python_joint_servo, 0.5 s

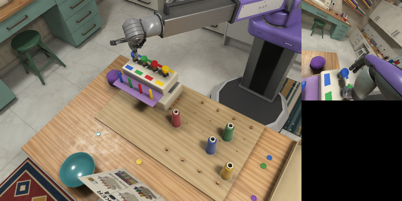R joints 22 102 308 -37 -111 100, 719 -379 287, 0 0 -100, -68 -74 0, 49, tips 15 16 122, 24 79 123, 6 80 122, -9 31 78, -18 32 70. Torso joints 693. Base. Camera 1230 266 1037, -37 -45 -81, -65 75 -11
arm.servo_j([0.381, 1.779, 0.308, -0.643, -1.945, 1.745])
arm.gripper.move(0.049)
arm.move_thumb(0.015, 0.016, 0.122)
arm.move_index(0.024, 0.079, 0.123)
arm.move_middle(0.006, 0.080, 0.122)
arm.move_ring(-0.009, 0.031, 0.078)
arm.move_little(-0.018, 0.032, 0.070)
torso.move(0.693)
base.move(0.000, 0.000, 0.000)

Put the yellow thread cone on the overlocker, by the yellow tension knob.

arm.servo_j([0.216, 1.794, 0.262, -0.657, -1.834, 1.561])
arm.move_thumb(0.015, 0.015, 0.122)
arm.move_little(-0.018, 0.033, 0.071)
base.move(0.000, 0.000, -0.001)
